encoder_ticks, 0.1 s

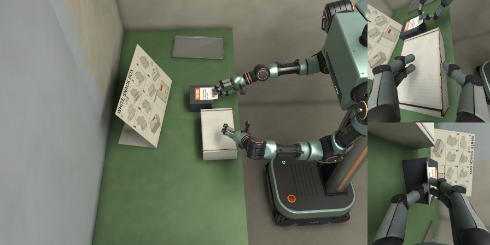R joints -14 6 101 37 -18 -29, 554 -224 863, 93 18 -32, 32 -2 95, 0, tips 0 -6 144, 12 6 146, -12 7 146. L joints 5 -6 99 46 -83 -11, 506 24 898, 27 -78 -57, -89 2 -45, 56, tips 0 37 145, 12 -35 146, -12 -36 147. Torso joints 749. Base. Camera 684 945 2368, 2 -55 -83, -100 4 -6
1889,2113,3198,2471,1841,1721,0,0,-6,144,12,6,146,-12,7,146,2104,1980,3173,2568,1101,1919,56,0,37,145,12,-35,146,-12,-36,147,749,0,0,2048

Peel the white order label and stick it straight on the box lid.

1892,2119,3232,2414,1810,1788,0,0,7,138,12,-5,141,-12,-5,141,2104,1980,3174,2568,1101,1920,55,0,37,145,12,-35,146,-12,-36,147,749,0,0,2048
